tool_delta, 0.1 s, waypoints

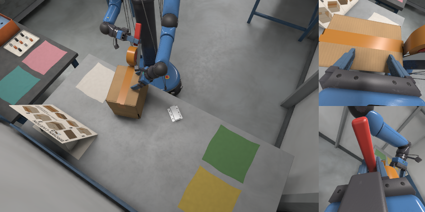R -179 936 890, 91 13 -40, -21 -69 -69, 26. L -191 1017 657, -69 70 16, 23 0 97, 94. Base. Camera 1239, -4 90 43, 100 5 0

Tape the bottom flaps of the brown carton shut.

R495524501502500513474 L497500503501499499500 B500500500
